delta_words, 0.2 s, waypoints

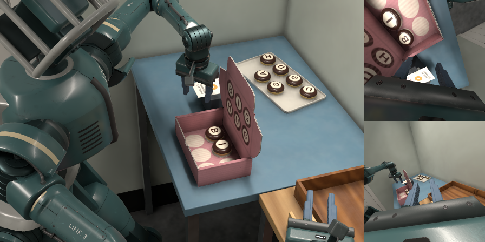R 248 752 658, 22 0 98, 98 -1 -22, 28. L 33 931 1219, 1 99 15, -88 -6 47, 60. Base. Camera 1877, -1 65 76, 100 1 0

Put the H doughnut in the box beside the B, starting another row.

R right 0 L left 11 up 9 away 62 tipnear 4 ccw 2 tipleft 4 B500500500
